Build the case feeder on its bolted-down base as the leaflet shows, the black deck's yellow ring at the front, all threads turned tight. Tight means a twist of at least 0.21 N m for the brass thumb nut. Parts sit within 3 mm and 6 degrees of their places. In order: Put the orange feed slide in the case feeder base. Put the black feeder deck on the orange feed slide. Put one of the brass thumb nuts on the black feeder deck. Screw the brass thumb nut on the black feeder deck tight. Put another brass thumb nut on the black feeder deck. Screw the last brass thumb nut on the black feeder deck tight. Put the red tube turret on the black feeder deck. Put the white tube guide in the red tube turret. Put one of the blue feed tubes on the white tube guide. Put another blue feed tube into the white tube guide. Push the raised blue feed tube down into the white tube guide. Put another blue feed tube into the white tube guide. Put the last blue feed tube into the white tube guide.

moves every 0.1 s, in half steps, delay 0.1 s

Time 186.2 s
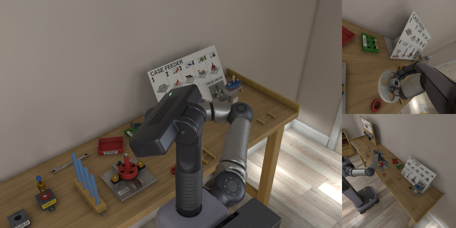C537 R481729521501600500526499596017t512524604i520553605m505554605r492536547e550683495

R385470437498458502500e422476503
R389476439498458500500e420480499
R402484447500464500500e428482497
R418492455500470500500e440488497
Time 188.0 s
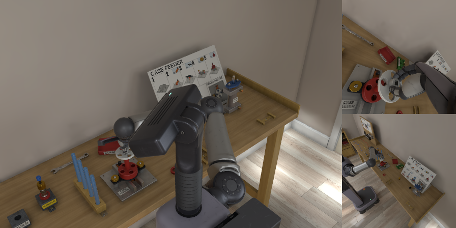C537 R448727503500600500484500599017t512524604i520553605m505554605r492536547e526677495

R500512498
R500512496
R500512498
R500512498
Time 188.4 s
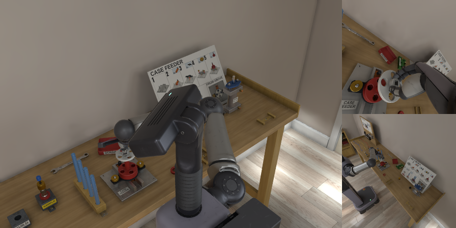C537 R448729503500600500484500599017t512524604i520553605m505554605r492536547e526678495

R500512498
R500512498
hold
hold
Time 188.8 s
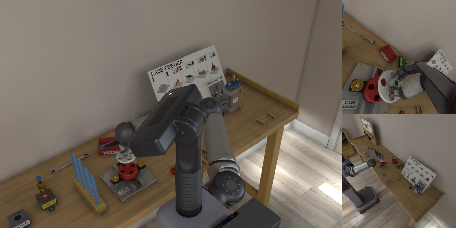C537 R448732503500600500484500599017t512524604i520553605m505554605r492536547e526679496

hold
Rt500506499i499497499m500497499
Rt500499500i500499500m500499500
Rt500499500i500502500m500502500
Rt500498500i500503500m500503500
Rt500497500i500504500m500504500
Rt500496500i500504500m500504500
